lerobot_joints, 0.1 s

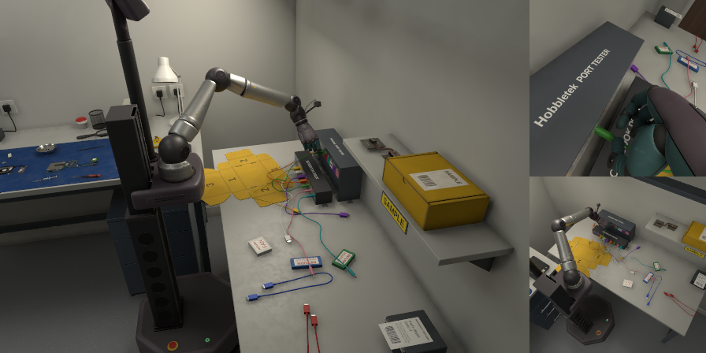R joints -49 59 -44 70 -4 57 117, 663 148 982, 30 3 -95, 9 -100 0, 3, tips 15 34 106, 18 60 108, 7 44 66, -10 42 58, -22 41 53. Torso joints 726. Base. Camera 201 -1341 1819, 13 84 -53, 98 -17 -4
{"j1.pos": -49.5, "j2.pos": 59.4, "j3.pos": -43.9, "j4.pos": 69.8, "j5.pos": -4.2, "j6.pos": 57.2, "j7.pos": 117.0, "grip.pos": 4, "thumb_x.pos": 14.9, "thumb_y.pos": 34.0, "thumb_z.pos": 105.8, "index_x.pos": 18.0, "index_y.pos": 60.3, "index_z.pos": 108.2, "middle_x.pos": 6.6, "middle_y.pos": 44.5, "middle_z.pos": 66.4, "ring_x.pos": -9.7, "ring_y.pos": 41.9, "ring_z.pos": 58.0, "little_x.pos": -21.8, "little_y.pos": 41.5, "little_z.pos": 53.1, "t1.pos": 725.7, "forward.pos": 0.0, "left.pos": 0.0, "turn_left.pos": 0.0}

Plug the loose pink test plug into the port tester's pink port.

{"j1.pos": -54.0, "j2.pos": 56.2, "j3.pos": -46.4, "j4.pos": 75.1, "j5.pos": -4.5, "j6.pos": 58.5, "j7.pos": 121.3, "grip.pos": 4, "thumb_x.pos": 17.2, "thumb_y.pos": 33.8, "thumb_z.pos": 106.2, "index_x.pos": 17.7, "index_y.pos": 60.9, "index_z.pos": 108.1, "middle_x.pos": 6.6, "middle_y.pos": 44.5, "middle_z.pos": 72.4, "ring_x.pos": -9.7, "ring_y.pos": 38.9, "ring_z.pos": 62.0, "little_x.pos": -20.8, "little_y.pos": 39.5, "little_z.pos": 58.1, "t1.pos": 725.7, "forward.pos": 0.1, "left.pos": 0.0, "turn_left.pos": 0.0}
